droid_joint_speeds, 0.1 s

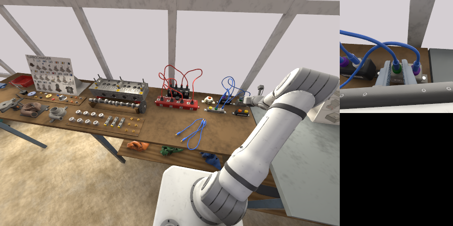R joints 32 46 94 98 34 -128, 731 -275 81, 80 15 -58, 18 -98 0, 22. Torso joints 495. Base. Head 10 50. Camera 0 163 672, 63 11 -77, 17 -98 0

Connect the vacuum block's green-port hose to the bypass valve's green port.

[0.02, -0.04, 0.05, 0.01, 0.01, -0.02, 0.78, 0.000, 0.000, 0.000, 0.00, 0.00, 0.00]
